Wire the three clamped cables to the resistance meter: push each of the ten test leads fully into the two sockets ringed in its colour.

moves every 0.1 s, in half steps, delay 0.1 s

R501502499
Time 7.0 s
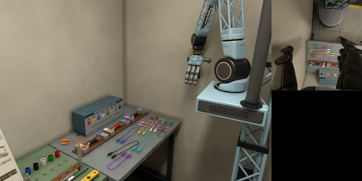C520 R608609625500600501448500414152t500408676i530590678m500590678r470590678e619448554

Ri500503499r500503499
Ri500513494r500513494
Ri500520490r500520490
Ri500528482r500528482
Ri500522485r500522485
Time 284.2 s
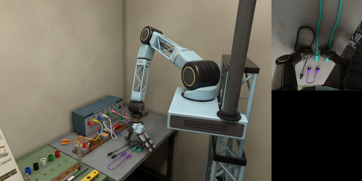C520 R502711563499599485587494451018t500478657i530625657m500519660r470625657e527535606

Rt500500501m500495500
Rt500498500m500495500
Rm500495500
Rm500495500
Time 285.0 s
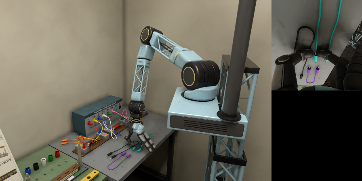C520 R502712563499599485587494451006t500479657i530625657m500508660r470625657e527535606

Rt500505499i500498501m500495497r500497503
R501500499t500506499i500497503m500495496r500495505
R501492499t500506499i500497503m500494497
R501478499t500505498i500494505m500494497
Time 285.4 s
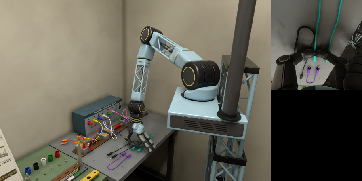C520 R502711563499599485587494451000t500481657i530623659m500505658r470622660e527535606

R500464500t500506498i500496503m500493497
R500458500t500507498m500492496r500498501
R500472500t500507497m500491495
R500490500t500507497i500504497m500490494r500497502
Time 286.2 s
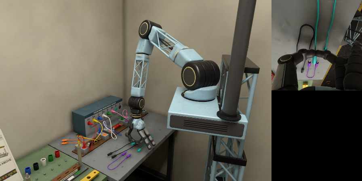C520 R502704563499599485587493451000t500484658i530618663m500504660r470614666e524526602

R501494501
R498472507501502499500t500510495i500498501m500484490
R496450514503504497500t500511494i500497502m500483489e462432446
R493448525506510495500i500496503r500499500e466430444
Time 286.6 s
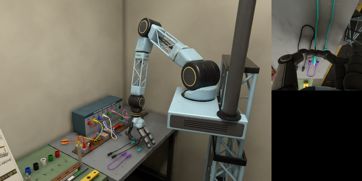C520 R502700565499599485587493451000t500484658i530615665m500504660r470612667e523523599

R491458535507518493500t500512493i500495503m500482488e499452472
R491466541509520492500m500481487r500498501
R492466542508520490500t500513492i500496502m500480486r500497502
R486458556510532491500i500497502m500479486e541468503
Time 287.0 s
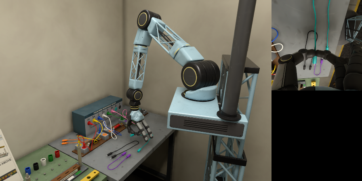C520 R501692571502599490581492442000t500484658i530610668m500504661r470610668e521511592

R484452574510544491500e538464498
R479458590512554492500t500515491i500497502m500478484r500498501e534472499
R478468592510556493500
R480480594507558496500t500516491i500497501m500477483r500497501
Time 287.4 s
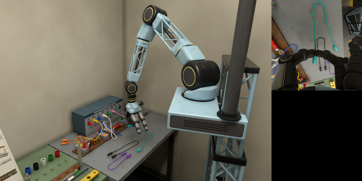C520 R497682588507600496555493417000t500484658i530607670m500504661r470607670e530505593

R480488594506560500500
R480496594503560503500t500517489i500498501m500476481r500498501
R478500595498558504500
R481502598494558505500t500518489i500498501m500474480r500498501
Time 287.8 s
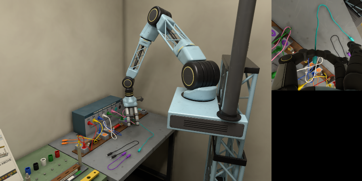C520 R492679608505600496514495401000t500485659i530604671m500504661r470604671e537506597

R481504601493558507500
R479508602488554508500t500518488i500498501m500473479r500498502
R478510604484550509500t500519487i500498501m500472477r500498501
R478516609480544510500
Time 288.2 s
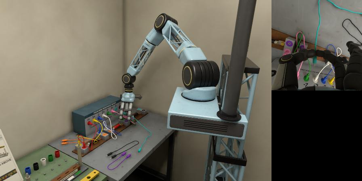C520 R488680629497599487473487404000t500485659i530602672m500505662r470603672e549517607

R476520608478536512500i500498501m500471476r500498501
R471526596480522513500t500520486i500498501m500470475r500498501
R466528582484508515500
R463528558491502511500t500521485i500498502m500469474r500498501
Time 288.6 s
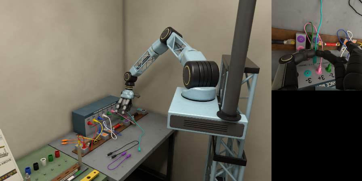C520 R482684650485595473455470416000t500485659i530600673m500505662r470600673e560538617

R464524535497500506500
R475516514i500498501m500468473r500498501
Rt500522484i500497501m500468472r500498501
R496502501
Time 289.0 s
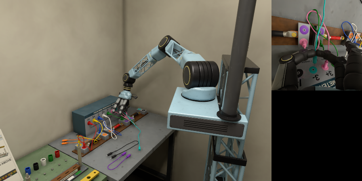C520 R477688657482594470456465417000t500485659i530598675m500505662r470598674e558552620

Rt500523483i500498501m500467470r500497501
hold
hold
hold
R490504504
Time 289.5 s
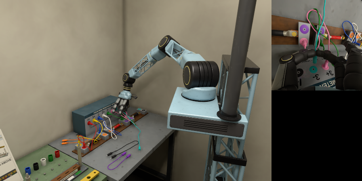C520 R476688657482594471455466417000t500485659i530596676m500505662r470595675e558551620

R481504512
R480504510
R484504506
R491502505
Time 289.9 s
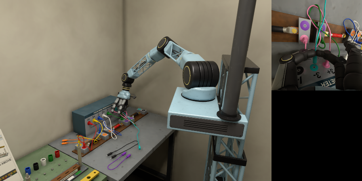C520 R474689659482594471456466417000t500485659i530596676m500505662r470595676e555554619

R493500507
R493498504
R490496504
R490492504
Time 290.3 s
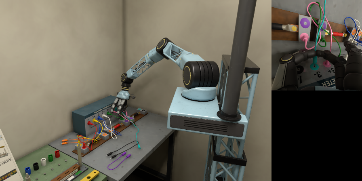C520 R473689660482594470456465417000t500485659i530596676m500505662r470595676e554555619

R488488505
R486482505
R484478503
R484482506
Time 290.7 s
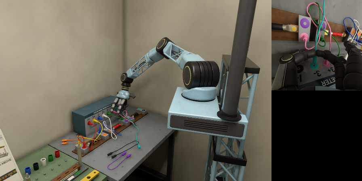C520 R473688660482594470456465417000t500485659i530596676m500505662r470595676e554555619

hold
hold
hold
hold
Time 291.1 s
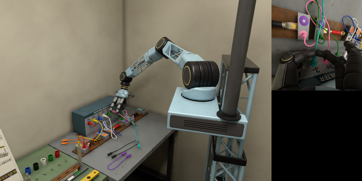C520 R471686660482594470456465417000t500485660i530596676m500505662r470595675e553554619

R493494504
R488492508
R485492511
R481492512
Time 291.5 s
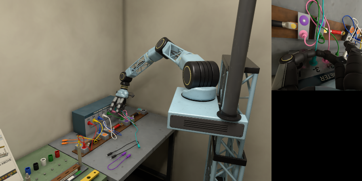C520 R470686661483594470456465417000t500485660i530596676m500505662r470595675e552555619

R480492510
R477492513
hold
hold
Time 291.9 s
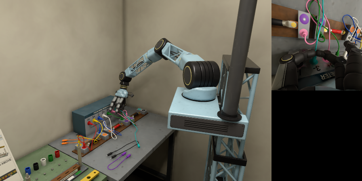C520 R470686661483594469456465418000t500485660i530596676m500505662r470595675e551556619

hold
hold
hold
R488492505
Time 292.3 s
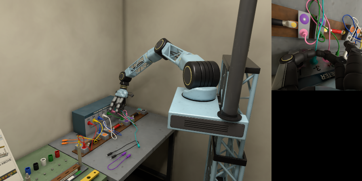C520 R470686661483594469455465418000t500485660i530596676m500505662r470595675e551556619

R497492500t500523483i500499500m500467471r500500501
R499494499t500516488i500507497m500477480r500507497
Rt500503495i500517491m500497492r500519489
R499494499t500493499i500526484m500513498r500522487
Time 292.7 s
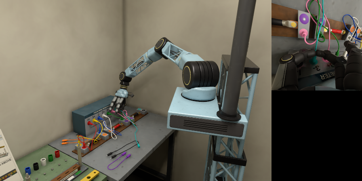C520 R470686661483594470456465417000t500485660i530599675m500505662r470599674e552555619

Rt500492500i500522485m500516499r500520487
Rt500492500i500512490m500517502r500513490
Rt500496499i500506495m500508501r500507494
Rt500499499i500504496m500502500
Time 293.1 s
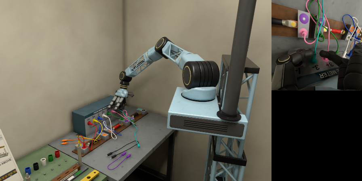C520 R469685661482594470456465417019t500478659i530621661m500520660r470621660e552554619

Ri500503497r500504496
Ri500504496r500502498
Ri500505496
Ri500505496r500503497
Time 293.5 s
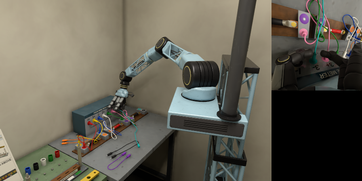C520 R470686661482594471456466417020t500477658i530620661m500521660r470623659e552554619

R499498499r500503497
hold
hold
R509474492
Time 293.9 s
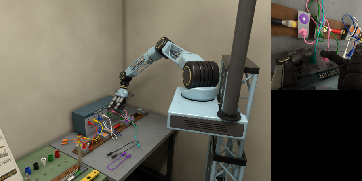C520 R470685661482594471456466417020t500477658i530624658m500521660r470622659e552554619

R518448481500504497500
R529444455498526489500
R535460428493552480500
R535476417490568474500e498406474
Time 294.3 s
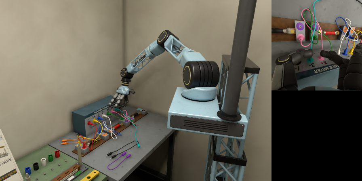C520 R474677654483595472444467424020t500477658i530623658m500521660r470622659e555543617

R532484419490574471500
R531490424490578471500
R526492428490580471500
R527494432492582470500
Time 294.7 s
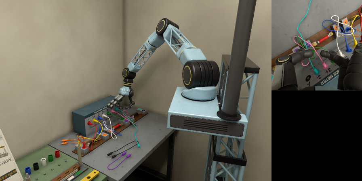C520 R481674638487596474408479468020t500477658i530623658m500521660r470622659e552524611

R526494436493584471500
R524496438494584470500
R524496440496584471500
R521498440496584471500
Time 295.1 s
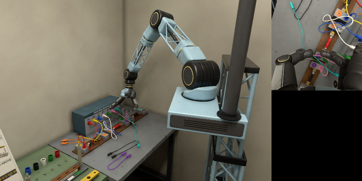C520 R485673626490597476403496522020t500477658i530623658m500521660r470622659e541511602

R524498440497584473500
R524500440498584474500
R523500442498584474500
R521502440500584473500
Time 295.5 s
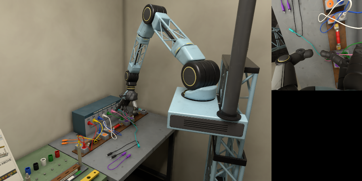C520 R491673612495598479442514580020t500477658i530623658m500521660r470622659e529502591

R520504442501584475500
R521508440503584476500
R524512440504584478500
R523518442505584476500
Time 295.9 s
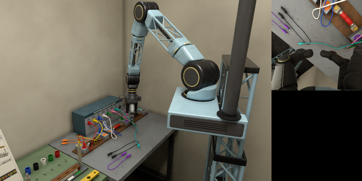C520 R495675599499598481503519598020t500477658i530623658m500521660r470622659e516498580

R523524442505584476500
R521532443507584478500
R523538442508584479500
R523546442509582481500
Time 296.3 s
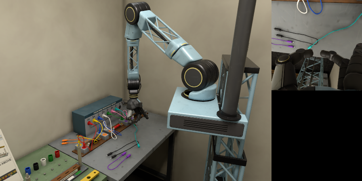C520 R500680587504599484563510577020t500477658i530623658m500521660r470622659e503500570

R523550442509578483500
R523554444509570483500
R521556449508560488500
R512554465506540492500
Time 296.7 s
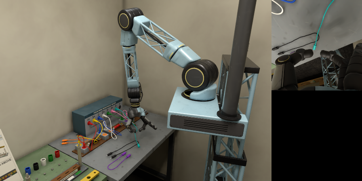C520 R505692575508599487595496532020t500477658i530623658m500521660r470622659e494508567

R508546485503520494500
R502528496501506499500
hold
hold
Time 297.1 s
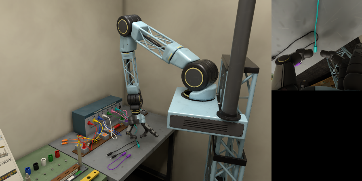C520 R506700572509599488598493518020t500477658i530623658m500521660r470622659e492517572

hold
hold
R502516487t500498500m500502500
R505532476
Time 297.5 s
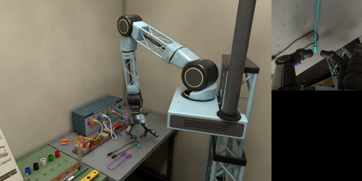C520 R506700571509599488598493518020t500477658i530623658m500521660r470622659e493517573

R505544476
R502544482
R501538489
R499528499
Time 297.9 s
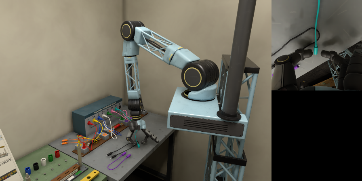C520 R507709567509599488598493518024t500476658i530623658m500522660r470622659e497525582

R498516513
R496506520
R496500525
R495500524
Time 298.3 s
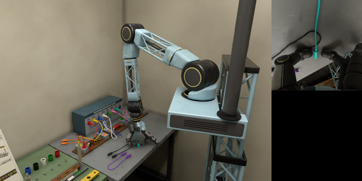C520 R506712569509599488598493519024t500476658i530623658m500522660r470622659e497529584

R498500518499500499500
R498500513
R498500507
Rt500499500
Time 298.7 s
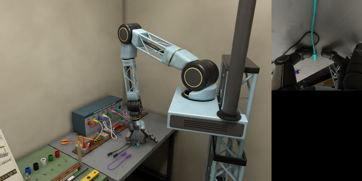C520 R506712573509599487598493519024t500476658i530623658m500523660r470622659e493528580

hold
Rt500502500m500498500r500502498
Rt500505500m500495500
hold
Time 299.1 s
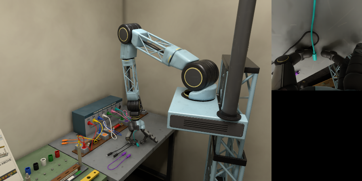C520 R506712573509599487598493519024t500475657i530623658m500522660r470622659e492528579

Rt500504500m500495500r500503497
Rt500503500m500495500
Rt500503500m500495500
Rt500503500m500495500
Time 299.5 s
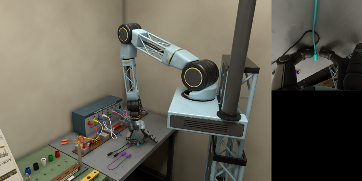C520 R506712573509599487598493519013t500480658i530623658m500516660r470621660e492528579

Rt500504500m500495500
Rt500504500m500495500
Rt500501500m500495500
Rt500503498i500501499m500494497r500503497
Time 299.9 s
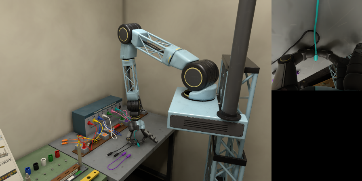C520 R506712573510599487598493519006t500483658i530623658m500511661r470621661e492528579

R500502500t500505497i500499501m500493496r500502499
R500500500i500498502m500492495r500500499
R500490500t500506497i500497502r500499500
R500478500i500496503m500492496r500495504
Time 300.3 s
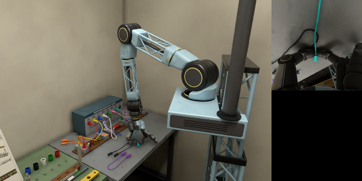C520 R506711573510599487598493519003t500484658i530622660m500509660r470620661e492528579

R500464500t500506497i500496503m500491495r500494505
R500458500t500506497i500492506m500491495r500493505
R500470500t500507497i500492506m500491495r500492506
Ri500492506m500490494r500492505
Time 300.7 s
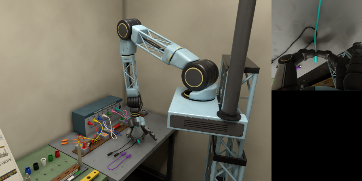C520 R506704573509599487598493519000t500484658i530615665m500508659r470613666e492522575

Rt500508496i500494504m500489494r500492505
hold
Rt500508495i500496502m500487493r500494503
Rt500509495i500496502r500494503
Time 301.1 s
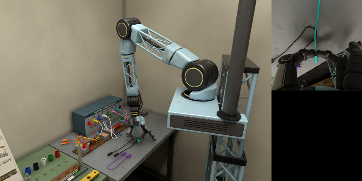C520 R506704573510599487598493519000t500485658i530608670m500508659r470606671e491521574

R499496501i500495503m500486492r500494503
R501472510t500510494i500494503m500485491r500495503
R502446526t500508496i500494503m500488494
R503434560500506500500t500506497i500498501m500492496r500501500
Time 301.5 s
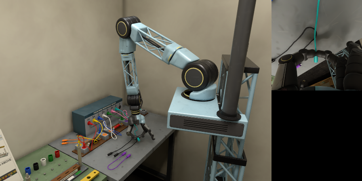C520 R506700575509599487598493519000t500485658i530602673m500507659r470599674e491519572

R504434591501510499500t500503498i500504498m500496498r500506497
R504438612501512499500i500509495m500495498r500511494
R504442618502514496500t500504498i500511493r500512493
R507454624502516496500i500510493r500510493
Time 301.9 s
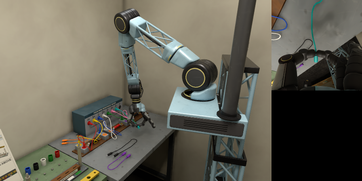C520 R507686594509599487599493511000t500485658i530606671m500508660r470606671e489511563

R506466626503516497500i500508495r500508495
R508482631506516497500i500506496r500506496
R506492629511516498500
R504498615524514500500r500504497
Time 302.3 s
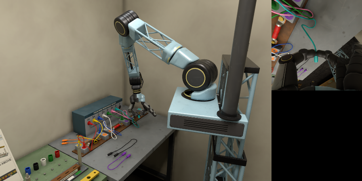C520 R508680617510599488600490501000t500485658i530615665m500508660r470616664e488514565

R505500604540510499500
R507500594551508500500i500501499
R504502582555504501500
R504502564547502501500
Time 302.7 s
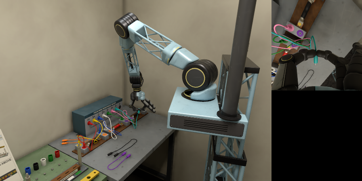C520 R509679641510599511599491490000t500486658i530616664m500507660r470618663e489517568

R506500548538500501500t500504498m500494496
R505502538534500499500i500499501m500493496r500501499
R505500541536500498500
R500500548540498499500t500505497i500498502m500491495e573502566
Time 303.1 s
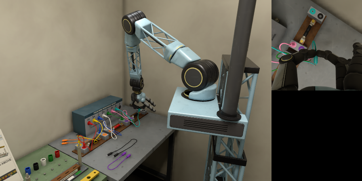C520 R510680655510591541599495487000t500486658i530617663m500507660r470618663e499513576

R499500555544496501500t500506497i500498502r500501499e547520552
R500502562550496501500i500498502m500490494r500501499e519546542
R499504568554496500500e498568537
R501502572557496500500t500507496i500500499m500489493e486582532
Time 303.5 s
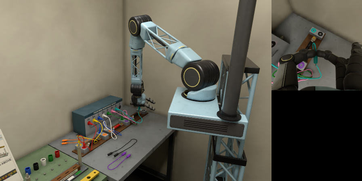C520 R511679668510573568599498487000t500486658i530615665m500507660r470616665e508517587

R503502578557496500500t500508496i500502498m500488493r500502498e475598526
R503502581557496500500i500501499m500487492
R503504584554496500500t500509495i500497502m500486491
R504510585548498500500
